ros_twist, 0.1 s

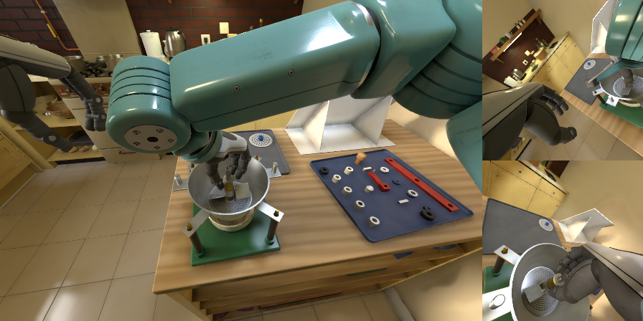R 420 38 1030, 0 1 -100, 77 -64 -1, 28, tips 15 25 125, 25 68 125, 6 69 125. L 382 244 1163, 0 -1 -100, -99 14 0, 35, tips 15 -22 124, 24 -72 125, 6 -72 125. Base. Camera 180 3 1299, 74 2 -67, 3 -100 0

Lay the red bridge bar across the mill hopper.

right_twist: {linear: {x: 0.000, y: 0.000, z: 0.035}, angular: {x: 0.00, y: 0.00, z: 0.00}}
right_gripper: {position: 0.029}
right_thumb: {thumb_x: 0.000, thumb_y: 0.000, thumb_z: 0.000}
right_index: {index_x: 0.000, index_y: 0.000, index_z: 0.000}
right_middle: {middle_x: 0.000, middle_y: 0.000, middle_z: 0.000}
left_twist: {linear: {x: 0.000, y: 0.000, z: 0.000}, angular: {x: 0.00, y: 0.00, z: 0.00}}
left_gripper: {position: 0.035}
left_thumb: {thumb_x: 0.000, thumb_y: 0.000, thumb_z: 0.000}
left_index: {index_x: 0.000, index_y: 0.000, index_z: 0.000}
left_middle: {middle_x: 0.000, middle_y: 0.000, middle_z: 0.000}
cmd_vel: {linear: {x: 0.000, y: 0.000}, angular: {z: 0.00}}
